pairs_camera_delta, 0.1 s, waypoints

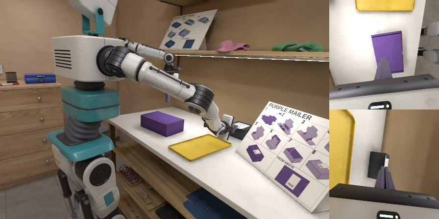R 407 102 1135, 62 6 78, 23 -97 -11, 2. L 19 -58 1231, -5 96 27, -70 16 -70, 0. Base. Camera 459, 5 -96 -26

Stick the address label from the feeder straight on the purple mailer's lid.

R: position x=+0 y=+3 z=+0 rotation rx=-0.2 ry=+0.3 rz=+0.6 grip=-2 | L: position x=+0 y=+1 z=-1 rotation rx=-0.7 ry=+0.1 rz=+0.4 | base forward=+0 left=+0 turn_left=+0.1
